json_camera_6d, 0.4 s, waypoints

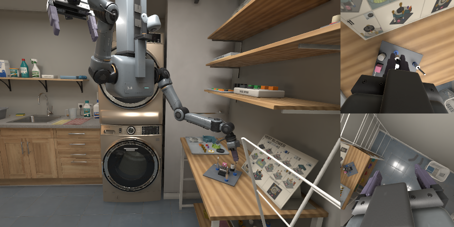R -281 -243 526, 27 95 -13, -72 11 -68, 94. L 431 295 1148, 27 96 4, -44 16 -89, 15. Base. Camera 1515, 3 -98 -19
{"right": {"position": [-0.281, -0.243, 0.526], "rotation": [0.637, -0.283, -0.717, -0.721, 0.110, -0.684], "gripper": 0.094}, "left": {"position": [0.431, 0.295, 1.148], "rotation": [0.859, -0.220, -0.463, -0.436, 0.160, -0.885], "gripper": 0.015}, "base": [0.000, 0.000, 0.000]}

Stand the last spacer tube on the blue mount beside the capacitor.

{"right": {"position": [-0.281, -0.243, 0.526], "rotation": [0.636, -0.283, -0.717, -0.721, 0.111, -0.684], "gripper": 0.094}, "left": {"position": [0.430, 0.334, 1.156], "rotation": [0.859, -0.220, -0.463, -0.436, 0.160, -0.885], "gripper": 0.000}, "base": [0.000, 0.000, 0.000]}
